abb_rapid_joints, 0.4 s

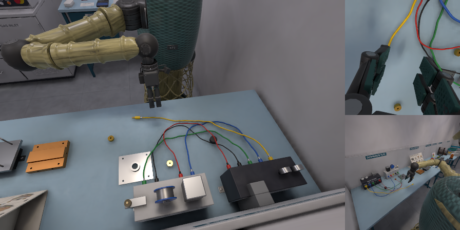R joints 91 51 99 139 -100 -92 173, 546 -114 141, 30 6 -95, 95 7 31, 50. Torso joints 608. Base. Camera 1011 -97 692, -56 8 -82, 10 99 3
MoveAbsJ [91.0,50.9,99.0,138.9,-99.8,-92.0,173.0], vmax, fine, tool0;
g_MoveTo 50.3;
Set_torso [608.2];
Set_base [0.0,0.0,0.0];

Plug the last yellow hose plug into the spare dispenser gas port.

MoveAbsJ [74.1,53.1,114.9,140.4,-101.1,-103.6,173.1], vmax, fine, tool0;
Set_base [0.2,0.0,0.0];
